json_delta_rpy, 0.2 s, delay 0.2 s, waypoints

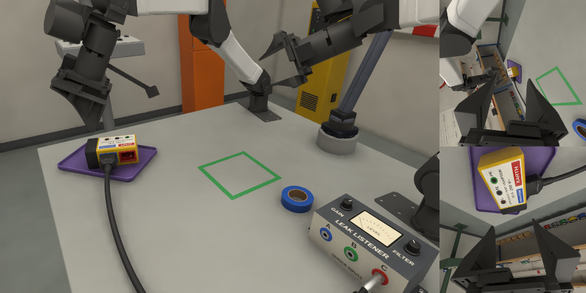R 575 -164 959, 47 -5 -88, 19 98 4, 75. L 193 -72 1054, 63 -60 -50, -21 49 -85, 60. Camera 578 476 1232, -38 -78 -50, -91 42 2

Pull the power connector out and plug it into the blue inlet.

{"right": {"position": {"x": -8.6, "y": 3.0, "z": 24.3}, "rotation": {"roll": 0.0, "pitch": -0.7, "yaw": 0.1}}, "left": {"position": {"x": 0.2, "y": 0.1, "z": -0.5}, "rotation": {"roll": -0.2, "pitch": -0.1, "yaw": 0.0}}}
